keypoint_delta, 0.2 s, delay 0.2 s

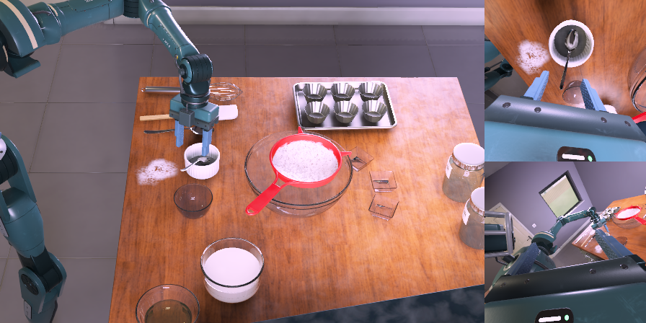R -478 951 1097, 49 7 87, 81 35 -48, 110. L -103 1335 1446, -6 98 -19, 88 -3 -47, 62. Camera 1442, 1 69 72, 100 -1 0

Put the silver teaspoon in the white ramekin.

R500500500 L458440499598473495516524533
